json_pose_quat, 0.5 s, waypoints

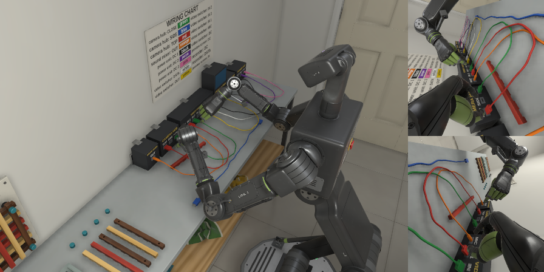R 596 -153 949, 55 6 -83, -3 100 5, 16, tips 15 25 124, 16 68 125, 6 43 74, -10 40 66, -21 40 59. L 594 60 950, 65 1 -76, -1 100 0, 16, tips 15 -26 124, 15 -69 125, 7 -44 74, -10 -40 66, -22 -39 60. Base. Camera -106 1000 1911, 41 -67 -62, -86 -51 -1
{"right": {"position": [0.596, -0.153, 0.949], "rotation": [0.289, -0.006, 0.957, 0.029], "gripper": 0.016, "thumb": [0.015, 0.025, 0.124], "index": [0.016, 0.068, 0.125], "middle": [0.006, 0.043, 0.074], "ring": [-0.010, 0.040, 0.066], "little": [-0.021, 0.040, 0.059]}, "left": {"position": [0.594, 0.060, 0.950], "rotation": [0.348, -0.003, 0.938, 0.003], "gripper": 0.016, "thumb": [0.015, -0.026, 0.124], "index": [0.015, -0.069, 0.125], "middle": [0.007, -0.044, 0.074], "ring": [-0.010, -0.040, 0.066], "little": [-0.022, -0.039, 0.060]}, "base": [0.000, 0.000, 0.000]}

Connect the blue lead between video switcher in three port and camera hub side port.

{"right": {"position": [0.523, -0.181, 0.941], "rotation": [0.284, 0.275, 0.915, -0.077], "index": [0.015, 0.068, 0.125], "little": [-0.022, 0.040, 0.060]}, "left": {"position": [0.521, 0.123, 0.941], "rotation": [0.321, -0.286, 0.898, 0.098], "thumb": [0.016, -0.025, 0.124], "middle": [0.007, -0.044, 0.073], "little": [-0.021, -0.039, 0.060]}}
